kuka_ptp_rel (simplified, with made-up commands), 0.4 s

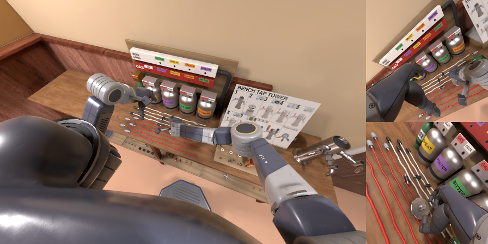R joints -25 60 -104 47 32 -42 77, 450 214 850, 0 0 -100, 87 49 0, 23, tips 16 20 106, 17 73 107, 6 44 75, -10 40 66, -21 39 60. L joints 85 43 -66 131 45 -99 17, 382 296 1130, 0 0 -100, -100 0 0, 96, tips 15 12 123, 21 -106 124, 4 -106 125, -13 -107 122, -28 -104 102. Torso joints 729. Base. Camera 98 25 1576, 50 18 -85, 33 -94 0

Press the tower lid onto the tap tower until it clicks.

R: PTP_REL {A1 2.76, A2 3.00, A3 0.42, A4 6.29, A5 1.29, A6 -4.24, A7 -0.83}
R: GRIP(23.3)
L: PTP_REL {A1 -4.95, A2 6.90, A3 7.41, A4 -0.24, A5 6.83, A6 -4.25, A7 4.73}
SET_torso({t1 -30.5})
